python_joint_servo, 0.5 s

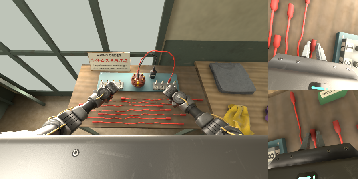R joints 17 21 -40 76 -8 -99 -46, 449 -349 19, -4 -57 -82, -100 8 0, 21. L joints 23 11 -46 69 -4 -96 -52, 488 244 19, 3 50 -86, 100 -6 0, 21. Torso joints 919. Base. Head 0 60. Camera 117 0 818, 50 0 -87, 0 -100 0
right.servo_j([0.303, 0.361, -0.700, 1.320, -0.134, -1.721, -0.808])
right.gripper.move(0.021)
left.servo_j([0.405, 0.195, -0.801, 1.202, -0.065, -1.682, -0.902])
left.gripper.move(0.021)
torso.move(0.919)
base.move(0.000, 0.000, 0.000)
head.move(-0.001, 1.048)

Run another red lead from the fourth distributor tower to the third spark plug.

right.servo_j([0.306, 0.359, -0.704, 1.307, -0.133, -1.710, -0.806])
right.gripper.move(0.000)
left.servo_j([0.407, 0.192, -0.804, 1.190, -0.065, -1.673, -0.900])
left.gripper.move(0.000)
base.move(0.000, 0.000, -0.001)
